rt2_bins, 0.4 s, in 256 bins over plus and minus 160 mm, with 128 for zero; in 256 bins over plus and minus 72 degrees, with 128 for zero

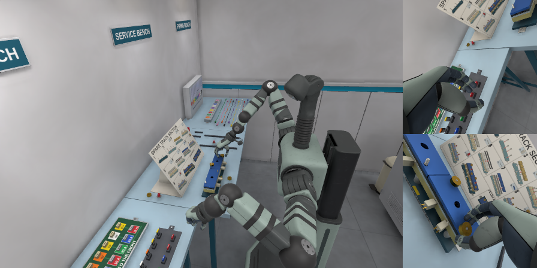R 440 -195 83, 0 0 -100, 96 29 0, 31, tips 12 18 104, 20 61 105, 5 61 105, -9 34 55. L 428 373 152, 0 0 -100, -90 43 0, 24, tips 13 -21 104, 19 -57 105, 5 -57 105, -8 -34 55. Base. Camera 234 893 842, 26 -84 -48, -96 -26 -6

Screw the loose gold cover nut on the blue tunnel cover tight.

0 128 127 128 128 128 209 157 128 128 128 128 128 128 128 128 128 128 128 128 128 128 128 128 128 128 179 128 128 128 128 128 128 128 128 128 128 128 128 128 128 128
